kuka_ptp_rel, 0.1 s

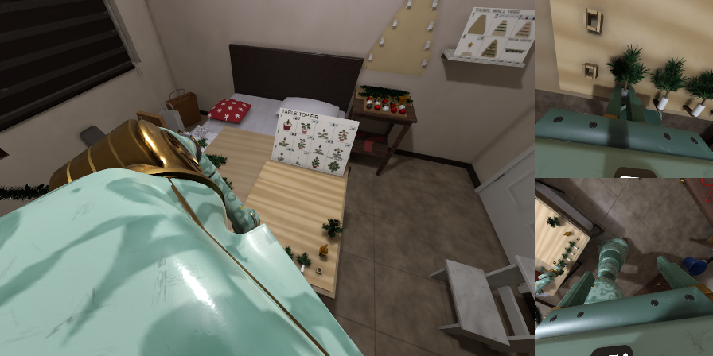R joints 126 54 -94 116 -106 128 -161, 338 -235 649, 0 0 -100, 0 -100 0, 110. L joints 21 60 -91 93 45 -44 111, 175 360 44, 0 -1 -100, 60 -80 1, 10. Torso joints 564. Base. Head 56 49. Camera 60 65 820, 37 55 -75, 83 -56 0

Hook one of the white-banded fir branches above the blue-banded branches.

L: PTP_REL {A1 0.26, A2 3.21, A3 0.56, A4 4.75, A5 -0.02, A6 -1.58, A7 0.58}
L: GRIP(0.0)
